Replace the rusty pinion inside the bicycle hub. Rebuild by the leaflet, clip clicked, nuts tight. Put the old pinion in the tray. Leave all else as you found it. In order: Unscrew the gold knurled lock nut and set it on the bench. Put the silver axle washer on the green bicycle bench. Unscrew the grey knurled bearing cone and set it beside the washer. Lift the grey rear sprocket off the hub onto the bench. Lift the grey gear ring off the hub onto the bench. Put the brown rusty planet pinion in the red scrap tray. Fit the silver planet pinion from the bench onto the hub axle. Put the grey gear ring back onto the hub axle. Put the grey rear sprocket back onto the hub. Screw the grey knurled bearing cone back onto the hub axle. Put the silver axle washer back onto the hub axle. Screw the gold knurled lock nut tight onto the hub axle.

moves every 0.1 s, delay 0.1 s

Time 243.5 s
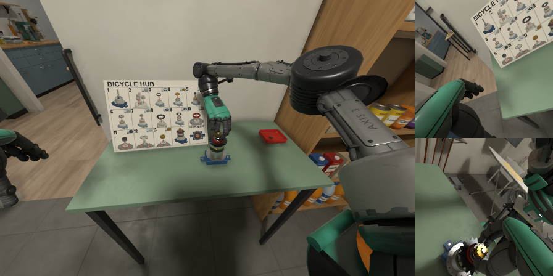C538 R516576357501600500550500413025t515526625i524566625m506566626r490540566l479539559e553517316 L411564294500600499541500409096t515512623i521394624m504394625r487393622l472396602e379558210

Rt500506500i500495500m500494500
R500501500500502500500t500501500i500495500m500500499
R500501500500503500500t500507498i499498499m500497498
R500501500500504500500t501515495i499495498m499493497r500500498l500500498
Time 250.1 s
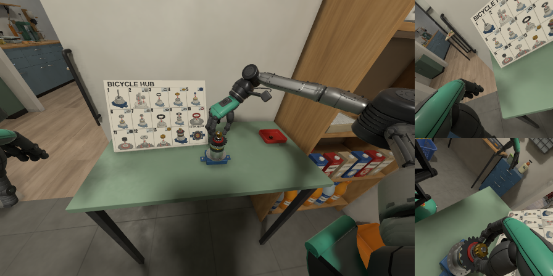C538 R516577357501600501411501454027t515525625i524567625m506568626r490540566l479540559e589529308 L411564294500600500541500409096t515512623i521394624m504394625r487393622l472396602e379558210

R499500500499441499500e444495521
R499499500499443499500
R499499500499446499500e453492510
R499500499499447499500e458481504
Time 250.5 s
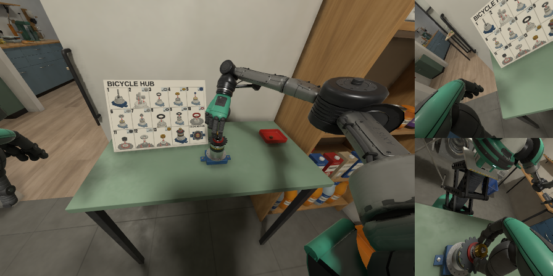C538 R516577357499600501473501404027t515525625i524567625m506568626r490540566l479540559e568527316 L411564294500600500541500409096t515512623i521394624m504394625r487393622l472396602e379558210

R500499499500447498500e463467498
R501498499500455498500e473470494
R501498500500474499500
R501498501500491499500
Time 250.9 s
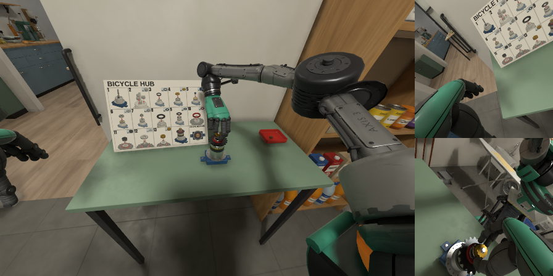C538 R516577356500600500543500410027t515525625i524567625m506568626r490540566l479540559e555518316 L411564294500600499541499409096t515512623i521394624m504394625r487393622l472396602e379558210

hold
hold
R500500500t500505500i500496500m500495500
R500500499500501500500t500506500i500495500m500494500
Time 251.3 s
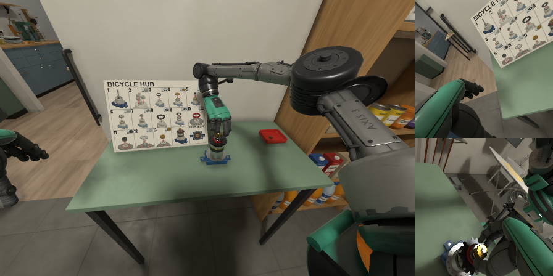C538 R516577357500600500550500413027t515525625i524567625m506568626r490540566l479540559e553517316 L411564294500600499541500409096t515512623i521394624m504394625r487393622l472396602e379558210

R500500499500502500500t500506500i500495500m500494500
Rt500500499i500495500m500499499
R500500500500502500500t500500499i500495500
R500500500500504500500t501511498i499497499m500494498
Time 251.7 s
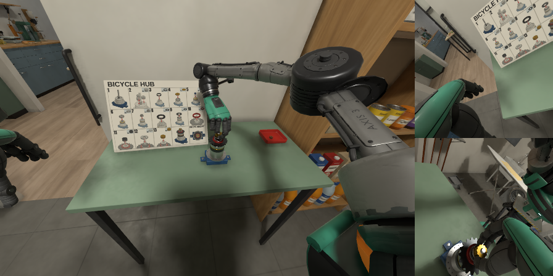C538 R516577357500600500548500412021t515527625i524562626m506563626r490540566l479540559e553517316 L411564294500600500541500409096t515512623i521394624m504394625r487393622l472396602e379558210

R500500500500510500500t502519495i499495498m500491497r500500497l500500498
R500500500500518500500t502519495m500491497
R500500500501534500500i499494498r500500497l501500497
R500500500501548500500t501517495m499490496r500500497
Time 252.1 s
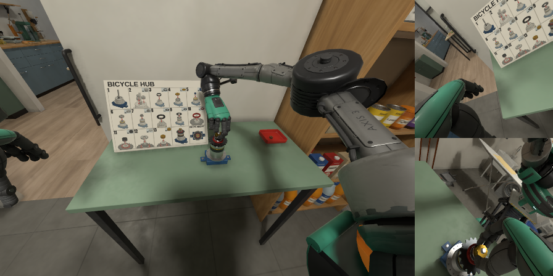C538 R516577357501600500536500407018t515529625i524561625m507563626r490540564l479540558e554518317 L411564294500600500541500409096t515512623i521394624m504394625r487393622l472396602e379558210

R500501500500557501500t501518495i498493498m499489496l501501498
R500501500500559501500t502520494i498492497m499488495r500500497l500500498
R500501500500559500500t503522493i498491497m499487495l500500498e556511487 Le500501500
R500500500501559500500t503523492r500501497l500500498
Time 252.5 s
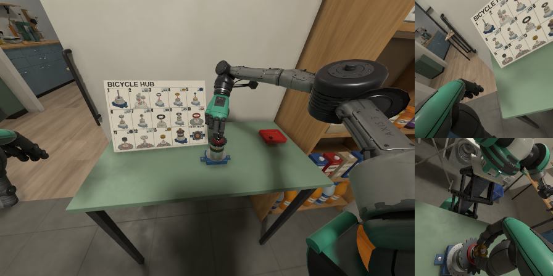C538 R516577357501600500464500407018t514530625i524561625m506564626r490540561l479540555e568521315 L411564294500600500541500409096t515512623i521394624m504394625r487393622l472396602e379558210

R500500501501559500500l500501498
R500500501501559500500r500501498l500501498e552502470
R501500501501560501500
R501501501502559500500
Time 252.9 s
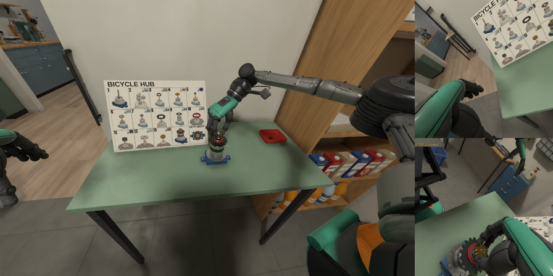C538 R516577356501600499407501463017t514530624i524561625m506564626r490541558l478541552e590523306 L411564294500600500540500409096t515512623i521394624m504394625r487393622l472396602e379558210

R501500501502554500500t503522493i498490496m500485494r500501499l500501499e530502474
R501501501501549500500
R501501500501546500500
R501501500501546499500r499502499e507508495
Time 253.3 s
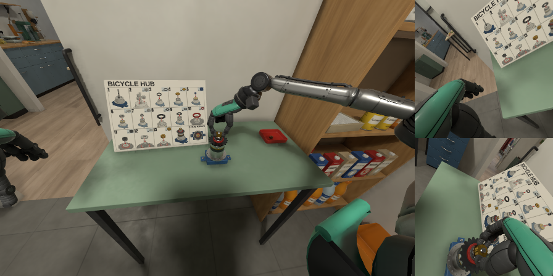C538 R515577356500600499407500538017t515530624i524561625m506564626r490542556l478542551e603524296 L411564294500600500540500409096t515512623i521394624m504394625r487393622l472396602e380558210

R501501500501548499500m499486495e501510502
R501501501500551499500
R501501500500555499500
R501501500500557499500t504521493m500485493
